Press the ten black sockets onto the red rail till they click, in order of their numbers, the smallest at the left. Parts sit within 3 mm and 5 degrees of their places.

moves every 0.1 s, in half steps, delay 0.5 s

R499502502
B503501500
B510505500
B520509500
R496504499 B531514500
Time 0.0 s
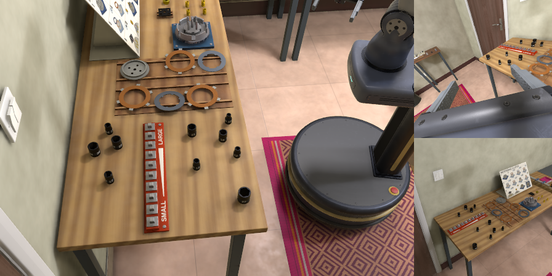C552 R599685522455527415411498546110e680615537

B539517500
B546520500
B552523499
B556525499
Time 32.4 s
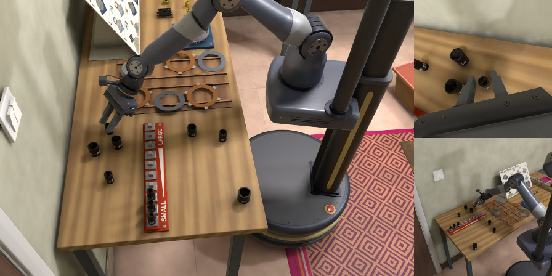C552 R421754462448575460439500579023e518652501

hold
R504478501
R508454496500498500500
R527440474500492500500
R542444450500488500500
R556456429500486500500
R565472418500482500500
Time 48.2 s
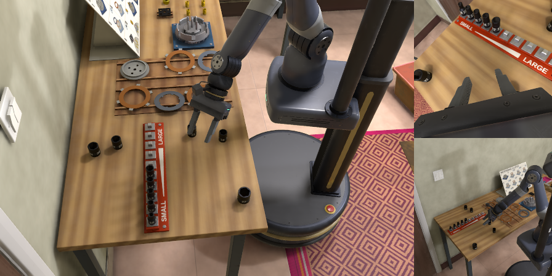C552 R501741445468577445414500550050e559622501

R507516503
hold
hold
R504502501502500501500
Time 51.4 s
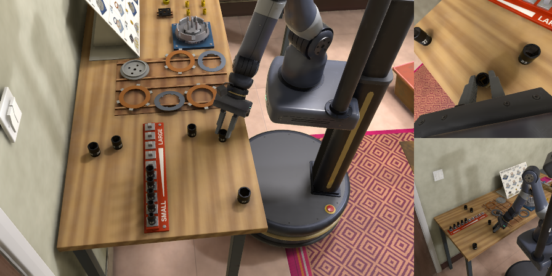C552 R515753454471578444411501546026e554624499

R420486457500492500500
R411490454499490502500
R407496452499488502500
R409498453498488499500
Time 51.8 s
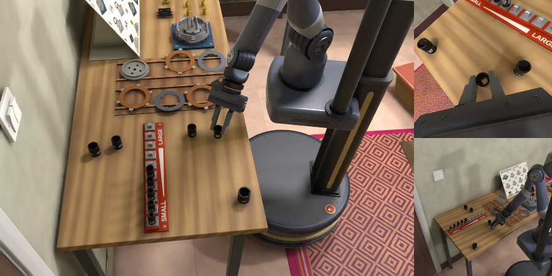C552 R508745451473578444410500543026e558622502

R407498452500488500500
R409498453499490502500
R416500456499490502500
R430502463499492502500
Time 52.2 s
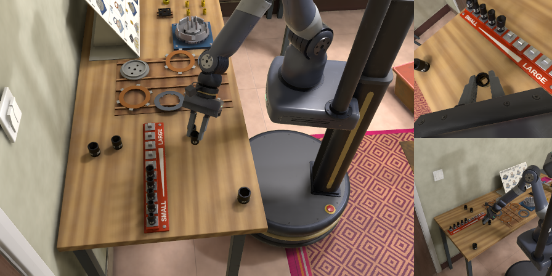C552 R488743440478578442407500536026e549627498

R453508476499494502500
R475514486
R491510495
hold
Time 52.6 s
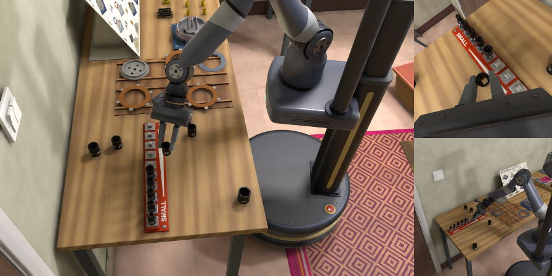C552 R468743430483578440404500527026e536637493

hold
hold
hold
R503498503
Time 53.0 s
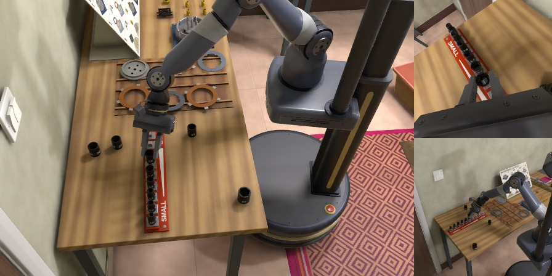C552 R460746426484578440403500525026e531642491

hold
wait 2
R502504501
R503510499
R503518499
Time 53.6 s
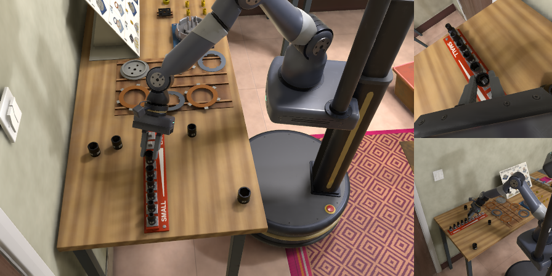C552 R460745426484578440403499525026e531642491

R504524501501500498500
R506526502
R507532503503498497500
R508536501
R510542502506500496500
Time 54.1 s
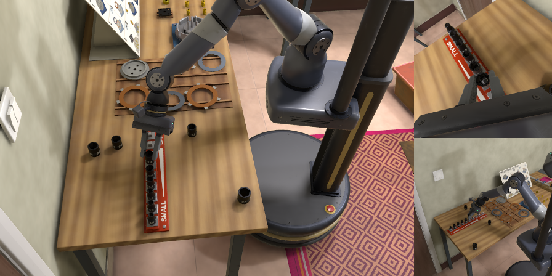C552 R460747426484578440403499525026e530644490

R510534502
hold
hold
R506516502503500499500
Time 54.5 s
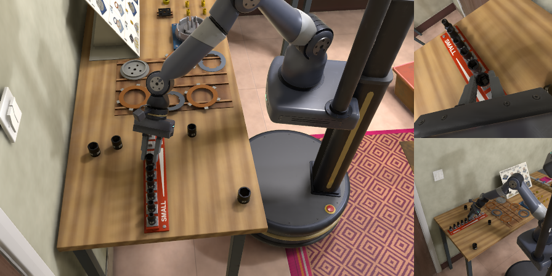C552 R460750426485578440403500524026e528646489

R503500503500500500500
R501496503499500502500
hold
hold
R502496501499500502510
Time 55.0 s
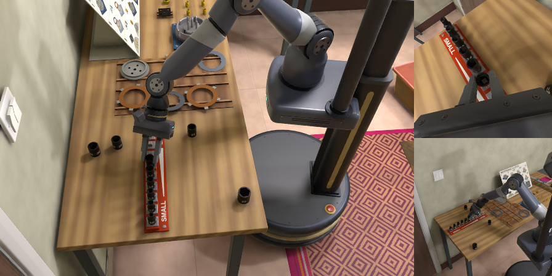C552 R460751426485578440403500524026e528646489

R502496501499500502506
hold
hold
R503498503
R506478502
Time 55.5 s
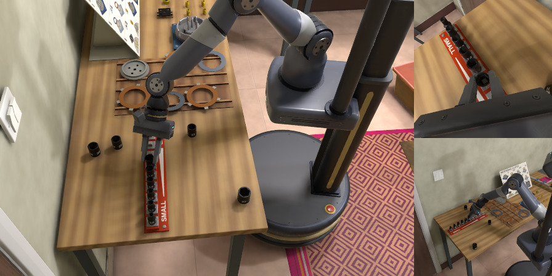C552 R460751426485578440403500524026e528645489

R511460506500500500522
R531462531500502500500
R554476561500506500500
R569490577500508500500
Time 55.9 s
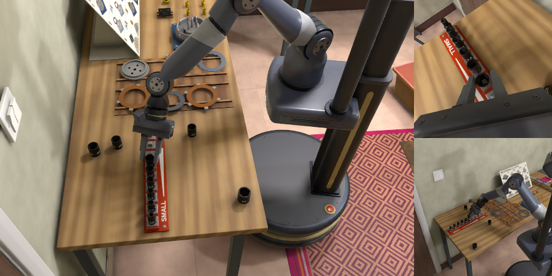C552 R460750426484578439403500524032e529645490

R574498581498508499500
R574502581498506499500
R572504580500506500500
R564510573502506501500
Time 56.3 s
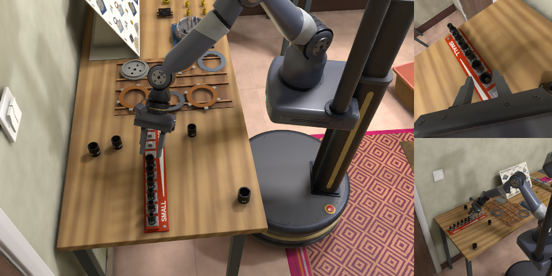C552 R464743430484578440403500526050e535637494

R558516562500506500500
R540522543
R521524523
R512518509
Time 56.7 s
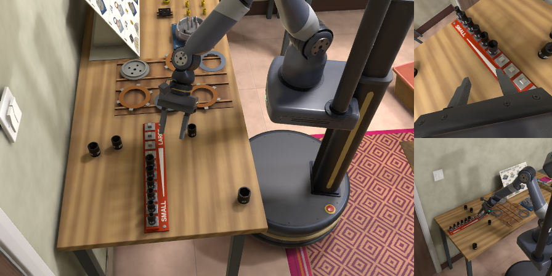C552 R480742448480577440405500531054e545627503

hold
hold
R502500501
R502504501
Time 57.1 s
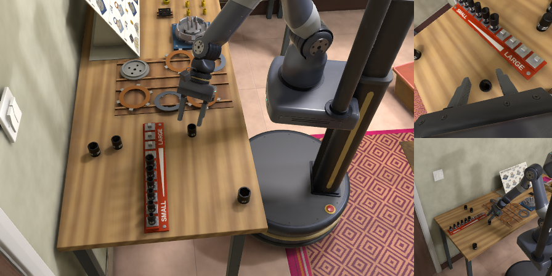C552 R490745460478577441406500535054e548625507

R501520503
R501536503501502498500
R502536501
R502528501500500500460
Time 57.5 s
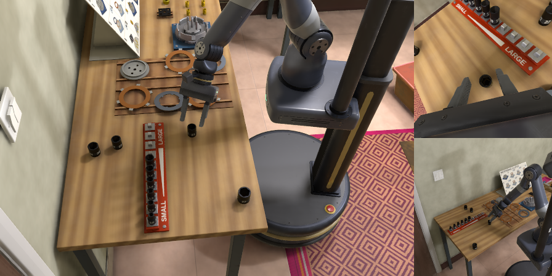C552 R491746460478577441406500535054e547626507

R502518501499500502460
R502508501499500502460
R504502501500500500460
R504502501500500500466
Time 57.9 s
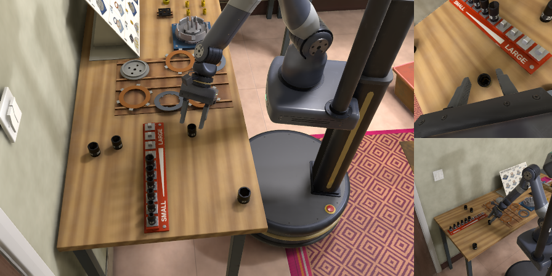C552 R490751460478578441406501535054e542629506

hold
hold
hold
hold
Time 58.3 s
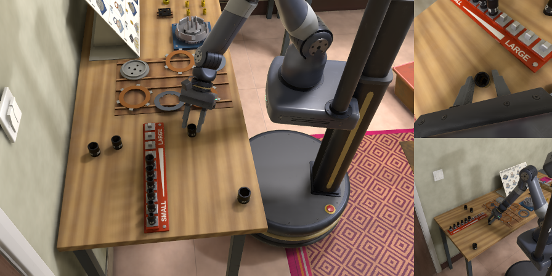C552 R490754460478578441406500535030e540630505

hold
hold
hold
R504502500
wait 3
R500484500
R495464496500502500500
R476456478500506500500
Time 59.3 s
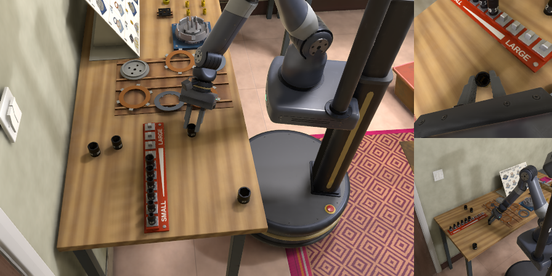C552 R490754460478578441406500535028e540630505

R455458462500510500500
R437468451499514502500
R429478444499516502500
R426488440497518501500
R429494444497518501500
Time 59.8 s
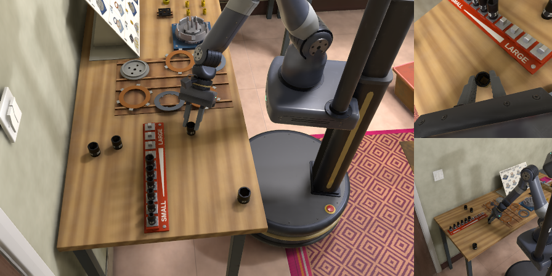C552 R489749459477578441407500536028e545627505

R435498450500516500500
R449502460500512500500
R467508475497508501500
R481514487
